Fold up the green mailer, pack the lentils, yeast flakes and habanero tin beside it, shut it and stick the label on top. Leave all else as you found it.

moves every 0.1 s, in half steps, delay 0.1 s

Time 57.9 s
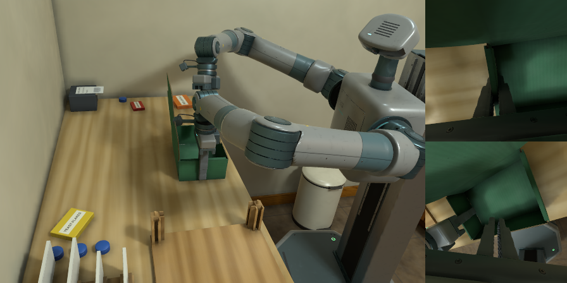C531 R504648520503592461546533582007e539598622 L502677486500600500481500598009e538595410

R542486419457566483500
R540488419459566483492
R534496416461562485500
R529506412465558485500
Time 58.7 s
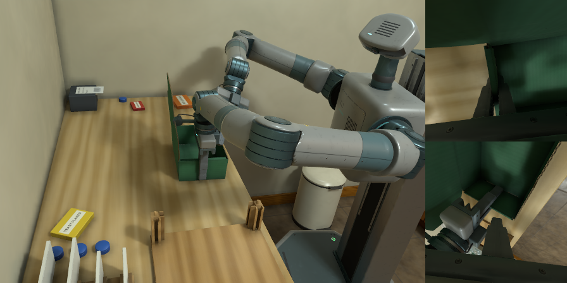C531 R514650492480570432589542518000e538601621 L502677486500600500481500598009e538595411

R499540490e490528493
R500538498
R502536500
R502544500
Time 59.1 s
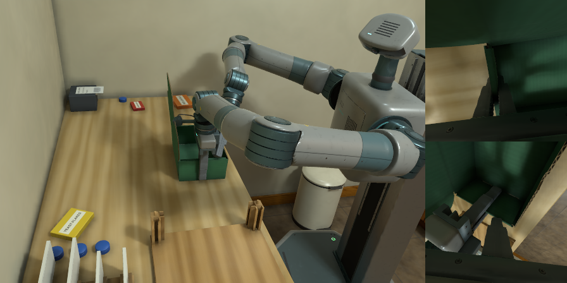C531 R513657488480569430589543516000e536605619 L502677486500600500481500598009e538595410

R502546500
R502540502
R500518502
R500490502 L500500500500500500519
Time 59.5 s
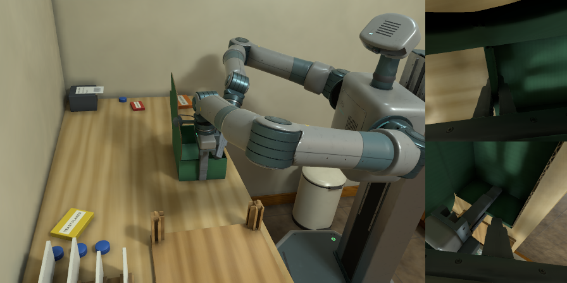C531 R513657487479567429588545515000e536608620 L502677486500600500481500598009e538595411

R506452521e512454507
R513416539e528440528
R517414541e531446536 L504494500
R516448527
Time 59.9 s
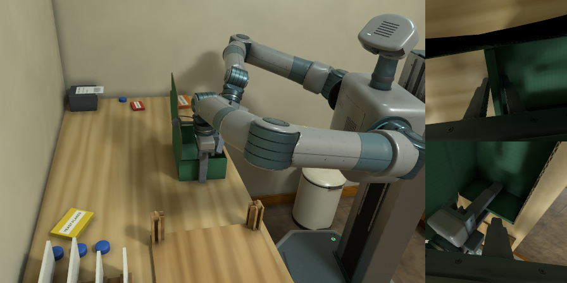C531 R513652490480569431589542516000e538602621 L501678486500600500481500598028e538596411

R507482511
hold
hold
hold
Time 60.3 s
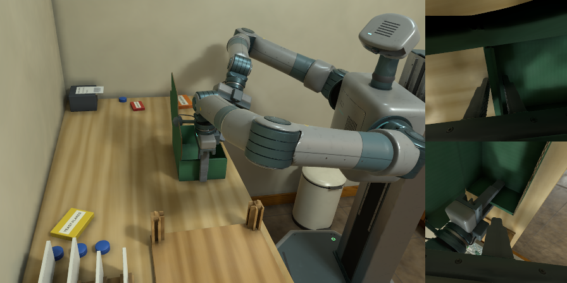C531 R515645494480569431589542517000e540598624 L502677486500600500481500598028e538595411

hold
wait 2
R502500498
hold
R502500498
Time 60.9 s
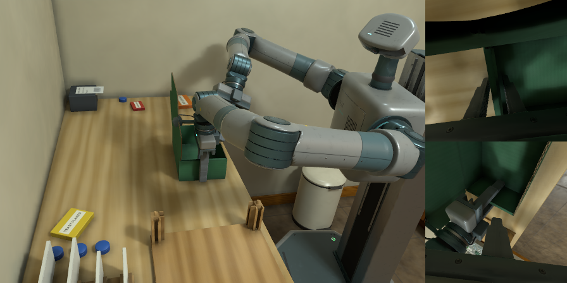C531 R515645494480570431589542517000e540598624 L502677486500600500481500598028e538595411

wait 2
R494500530506500498510 L502470500
R483502565514502497515 L502440500
R472502606522502498500 L502404500
R466504630526502498509e546490556 L504384498500500500503
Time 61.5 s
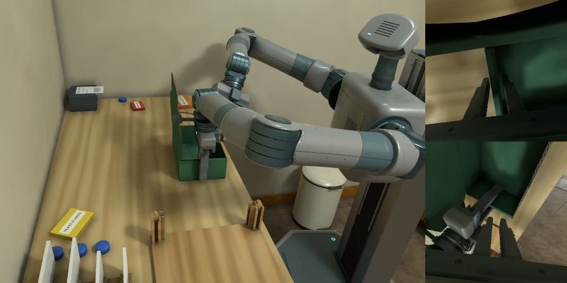C531 R513646498480572433589541518015e542598626 L502673486500600500481500598028e539593411

R461504641530500496500e548488556 L507376485500502502500
R459504645530500496509e546488550 L515382465500504504510
R459502645532502496500 L528416428499506510500
R459502645532502496509 L538454395501510514510e562478396
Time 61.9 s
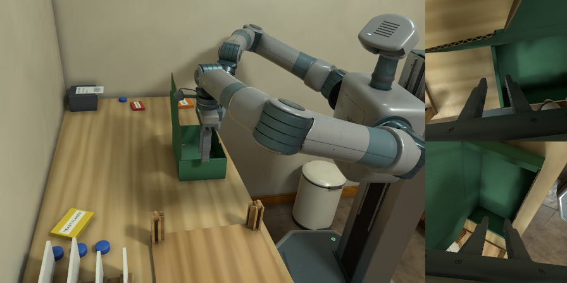C531 R507647521481582446590536523033e550596637 L503653484499600500482500598039e543583409

R459502645532502496500 L528484368501512518500e572500375
R459502645532502496509 L502494364500514520510e571514381
R459502647534502497500 L451498384500514520500e546526417
R459502649534502497509 L405498411498514520508e519530457
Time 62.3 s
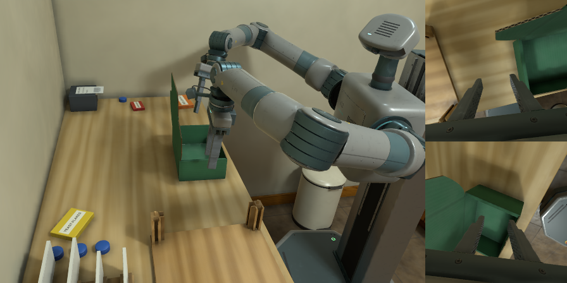C531 R500647546483591461591530529051e557595643 L507648465489599501489498599059e555581389

R456502651534502497500 L371500432499514518500e495530490
R456504651532502496509 L358498443499514518509e483528507
R458504651532502496500 L355496449498512520500e475526518
R459508649534504499509 L355496449498512520508e470528524
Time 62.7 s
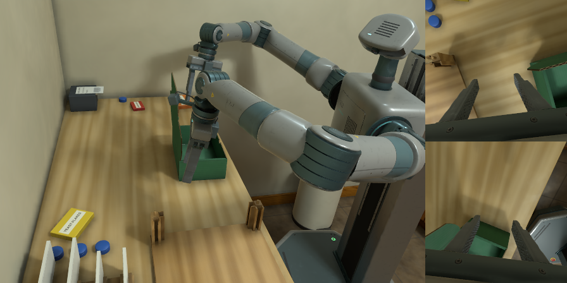C531 R492648572485597479592521533069e561594647 L488648451479598503498497600076e557586383

R461520645534504499500 L355496451500512520500e468528528
R461534643534502497509 L353498449500512520509e465530533
R461546641534502497500 L353502451500512522500e461530541
R459552639534502497509 L355512451498512522509
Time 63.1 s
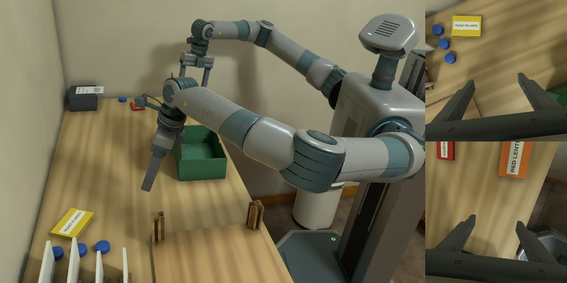C531 R485651597487599497593513535087e563595648 L463647442469595505505497600093e552590387

R461556639534502499500 L359528453498514522500
R462556635534502499506 L365546456500514522508
R467550622530502498500 L369562456500512522500
R472540600526502498500 L375570458500512522506
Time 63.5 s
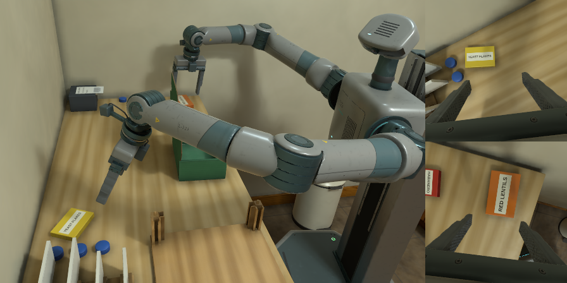C531 R478661621489598516593505536102e562598649 L439652434459591508514498599110e545598395

R483524565 L388566463500510520500
R492510531 L410556471499508516500
R499500508504500502500 L443534482499504512500
R502496500 L475516492
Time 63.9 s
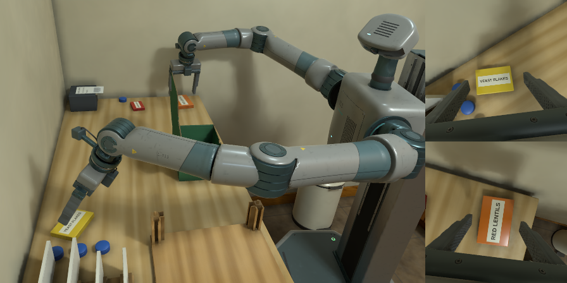C531 R474666634491596526594499535102e561601648 L419663427451586511521499598116e537610407

R502496498
hold
hold
hold
